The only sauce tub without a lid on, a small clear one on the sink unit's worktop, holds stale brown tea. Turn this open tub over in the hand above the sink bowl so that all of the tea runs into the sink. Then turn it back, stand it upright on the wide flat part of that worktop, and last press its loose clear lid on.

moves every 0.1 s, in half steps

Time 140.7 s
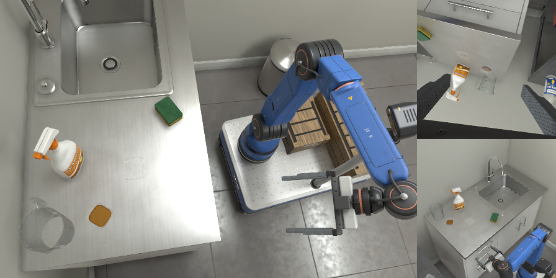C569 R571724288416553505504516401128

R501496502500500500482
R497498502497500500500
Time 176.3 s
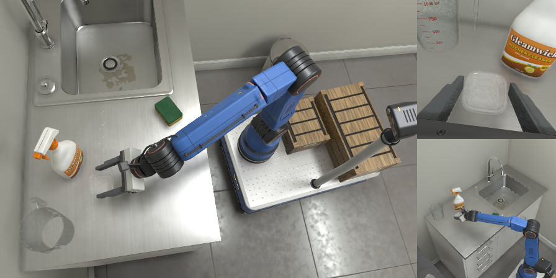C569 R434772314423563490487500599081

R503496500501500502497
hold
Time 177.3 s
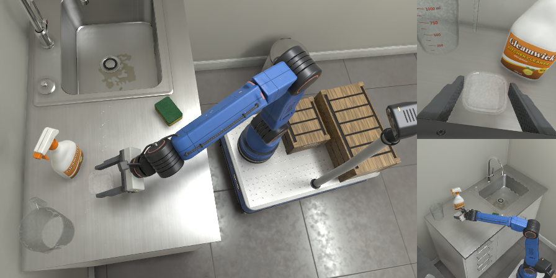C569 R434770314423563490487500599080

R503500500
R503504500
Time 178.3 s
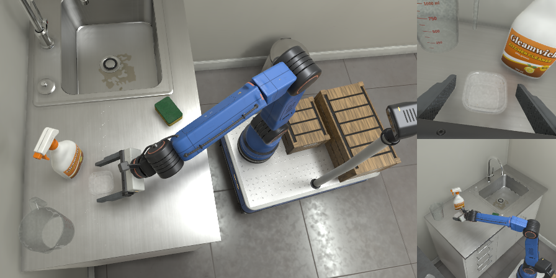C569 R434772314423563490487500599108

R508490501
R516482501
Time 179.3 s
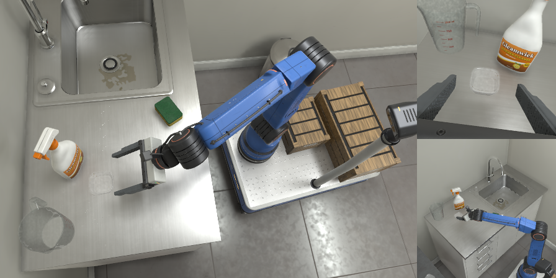C569 R451754316423563490487500599108

R510488500
hold
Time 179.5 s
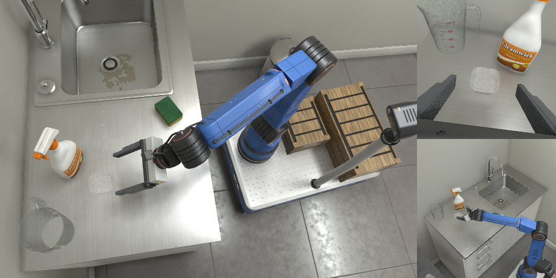C569 R451753316423563490487500599108

hold
hold
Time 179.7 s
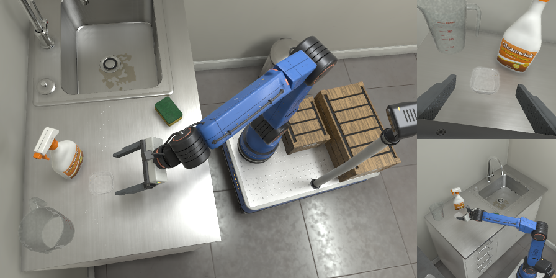C569 R451753316423563490487500599108

hold
hold
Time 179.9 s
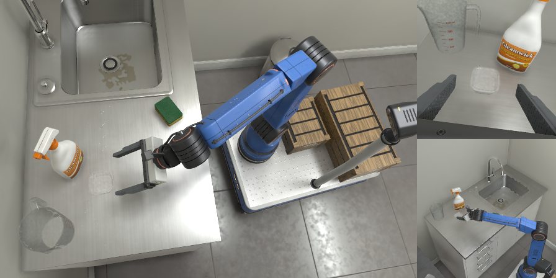C569 R451753316423563490487500599108

hold
hold
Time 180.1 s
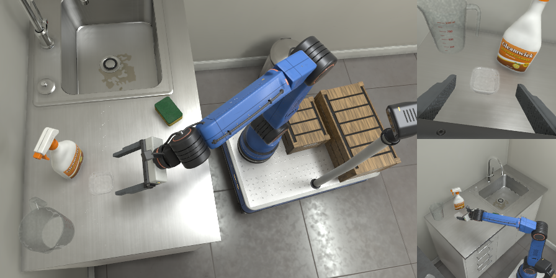C569 R451753316423563490487500599108

hold
hold
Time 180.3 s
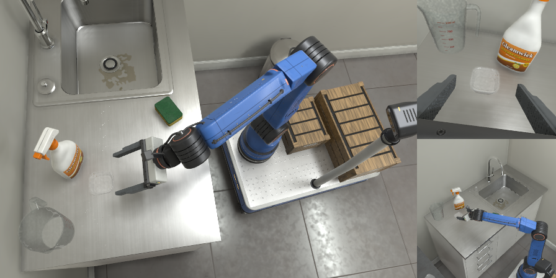C569 R451753316423563490487500599108

hold
hold
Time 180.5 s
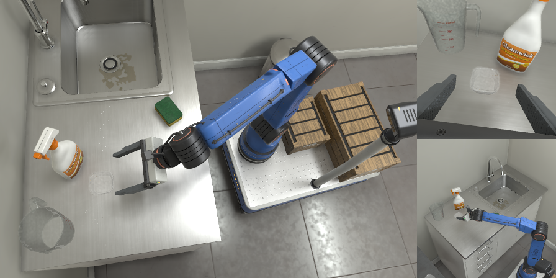C569 R451753316423563490487500599108

hold
hold
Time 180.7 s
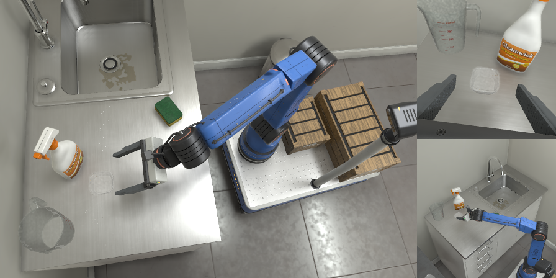C569 R451753316423563490487500599108

hold
hold
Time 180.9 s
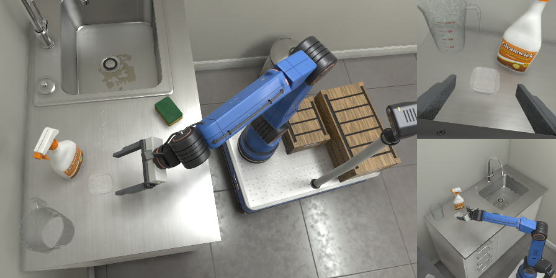C569 R451753316423563490487500599108

done
